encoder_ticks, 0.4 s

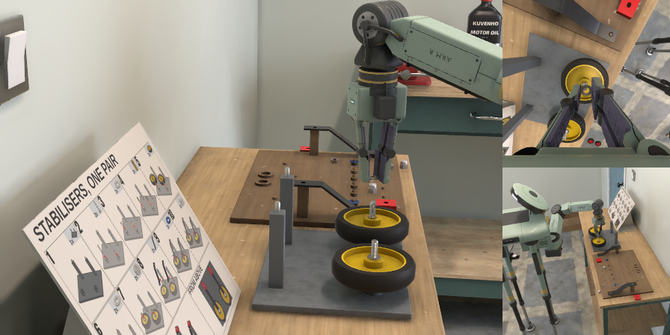R joints -78 108 65 113 62 105 33, 601 113 145, 0 -1 -100, -97 -24 0, 17. Torso joints 579. Base. Camera 785 1391 551, 2 -95 -30, -100 -2 0
1160,3276,2784,3333,2758,3239,2428,17,579,0,0,2048

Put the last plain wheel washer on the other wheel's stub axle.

1135,3281,2804,3333,2767,3222,2461,13,579,0,0,2048
